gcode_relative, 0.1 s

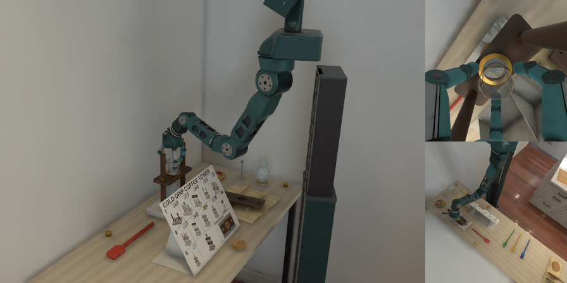R 507 -279 231, 1 -15 -99, -99 15 -3, 62, tips 0 -39 153, 34 20 152, -35 20 153. Base. Camera 82 1689 1094, 12 -93 -35, -99 -14 3

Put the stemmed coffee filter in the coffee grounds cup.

G91 G1 X0.0 Y0.0 Z0.0 A0.0 B0.0 C0.0 S69.8
